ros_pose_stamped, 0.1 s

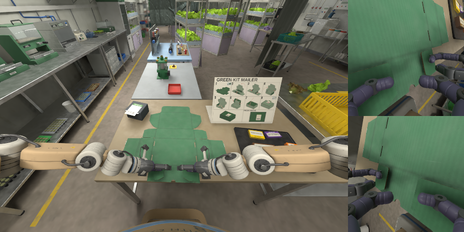R 315 -44 36, 20 71 -68, 17 -71 -69, 34, tips 0 -26 130, 0 25 131. L 317 40 37, 16 -72 -68, -20 -69 69, 35, tips 0 27 130, 0 -25 131. Base. Head 0 44. Camera 100 -1 596, 72 0 -70, 0 -100 0
right_pose: {position: {x: 0.3155, y: -0.0439, z: 0.0355}, orientation: {x: -0.915, y: -0.039, z: -0.125, w: 0.381}}
right_gripper: {position: 0.0342}
right_thumb: {thumb_x: 0.0000, thumb_y: -0.0262, thumb_z: 0.1302}
right_index: {index_x: 0.0000, index_y: 0.0246, index_z: 0.1307}
left_pose: {position: {x: 0.3174, y: 0.0402, z: 0.0365}, orientation: {x: 0.913, y: -0.063, z: 0.116, w: 0.386}}
left_gripper: {position: 0.0353}
left_thumb: {thumb_x: 0.0000, thumb_y: 0.0267, thumb_z: 0.1303}
left_index: {index_x: 0.0000, index_y: -0.0252, index_z: 0.1306}
base: {forward: 0.0000, left: 0.0000, turn_left: 0.000}
head: {pan: 0.001, tilt: 0.769}

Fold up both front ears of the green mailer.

right_pose: {position: {x: 0.3180, y: -0.0548, z: 0.0473}, orientation: {x: -0.935, y: -0.032, z: -0.123, w: 0.331}}
right_gripper: {position: 0.0394}
right_thumb: {thumb_x: 0.0000, thumb_y: -0.0269, thumb_z: 0.1309}
right_index: {index_x: 0.0000, index_y: 0.0302, index_z: 0.1324}
left_pose: {position: {x: 0.3199, y: 0.0531, z: 0.0473}, orientation: {x: 0.933, y: -0.055, z: 0.113, w: 0.337}}
left_gripper: {position: 0.0443}
left_thumb: {thumb_x: 0.0000, thumb_y: 0.0266, thumb_z: 0.1303}
left_index: {index_x: 0.0000, index_y: -0.0347, index_z: 0.1326}
base: {forward: 0.0002, left: -0.0001, turn_left: 0.000}
head: {pan: -0.002, tilt: 0.768}
